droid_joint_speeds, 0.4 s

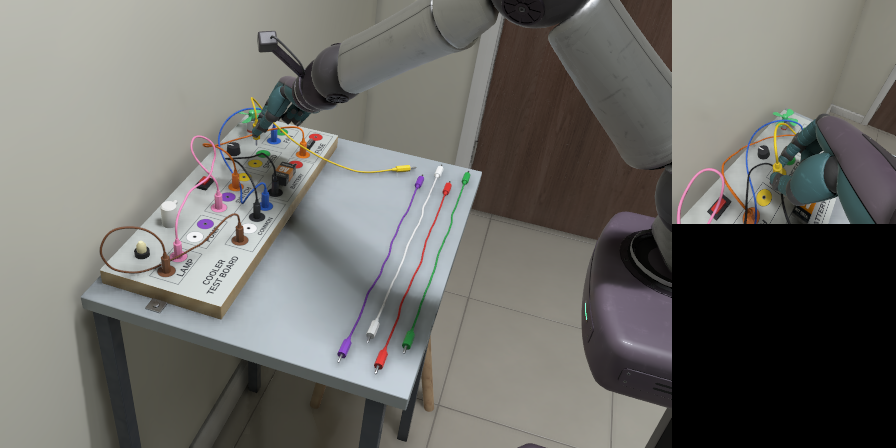R joints -16 47 -35 92 -28 7 114, 698 -147 942, 54 14 -83, 25 -97 0, 0, tips 16 36 124, 16 59 126, 7 45 64, -10 43 57, -22 41 52. Torso joints 670. Base. Camera 288 787 1534, 22 -76 -61, -94 -32 7

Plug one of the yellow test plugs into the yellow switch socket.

[-0.10, 0.09, -0.08, -0.08, 0.03, 0.04, 0.06, 1.00, -0.003, -0.003, -0.001, 0.000, 0.000, 0.000, 0.000, 0.000, 0.000, 0.000, 0.000, 0.000, 0.000, 0.000, 0.000, 0.000, 0.000, 0.000, 0.000]
